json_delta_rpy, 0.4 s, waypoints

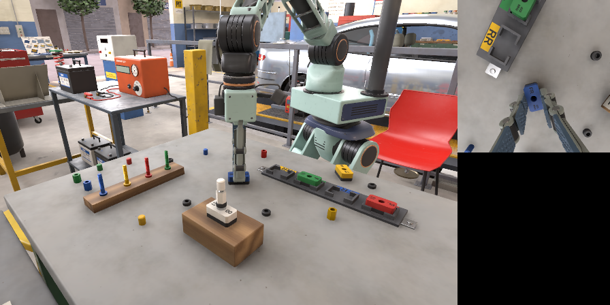R 541 329 914, 0 0 -100, 37 93 0, 25. Base. Camera 793 847 1201, -37 -84 -39, -91 40 -1

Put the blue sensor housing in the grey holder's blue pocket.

{"arm": {"position": {"x": -6.6, "y": 6.0, "z": 25.5}, "rotation": {"roll": 0.0, "pitch": 0.0, "yaw": -2.0}, "grip": 0.00}}
